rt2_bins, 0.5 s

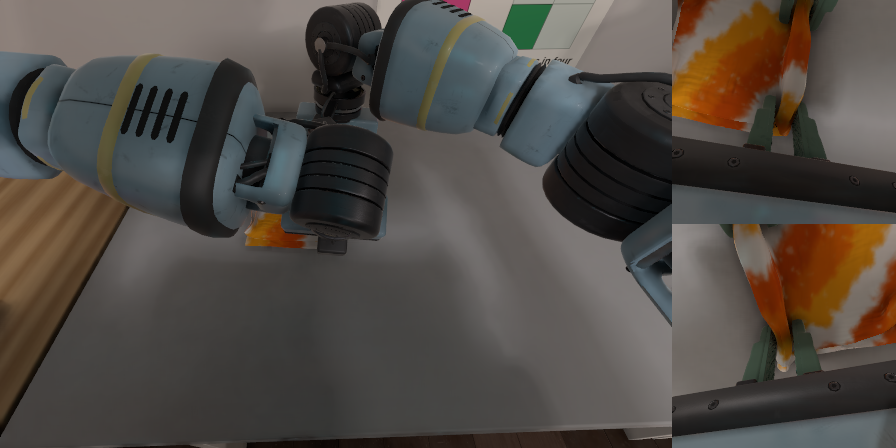R 612 7 14, -10 8 -99, 3 100 8, 19. L 511 8 17, 51 6 -86, -4 -100 -9, 19. Base. Head 0 50. Camera 234 0 353, 64 0 -77, 0 -100 0

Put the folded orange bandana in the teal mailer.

0 128 134 128 129 129 128 241 128 134 128 129 128 127 243 128 128 128 128 128
